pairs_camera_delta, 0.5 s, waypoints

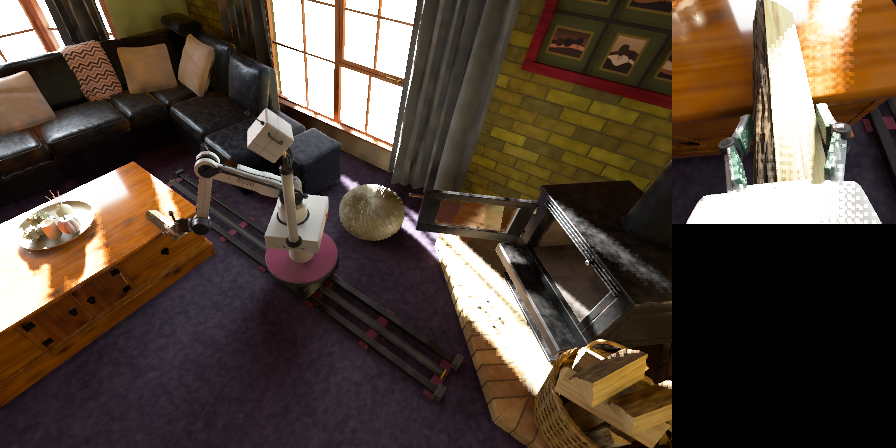R -1018 34 2196, -62 9 78, 62 -56 56, 83. Base. Camera 1602, 1 -70 -71

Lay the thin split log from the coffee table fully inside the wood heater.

position x=+6 y=-44 z=-54 rotation rx=+1.2 ry=-1.3 rz=+0.7 grip=-10
